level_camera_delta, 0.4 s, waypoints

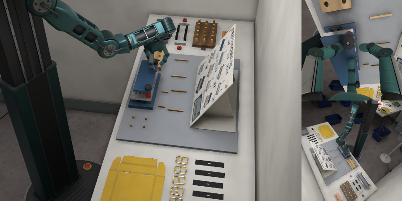R 0 1229 1581, -1 100 0, 67 1 -74, 43, tips 0 -31 153, 25 15 153, -25 14 152. Base. Camera 1358, -1 68 73, 100 2 0

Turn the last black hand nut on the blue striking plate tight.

R503499524500500500503t500499500i500500500m500500500 B500500501
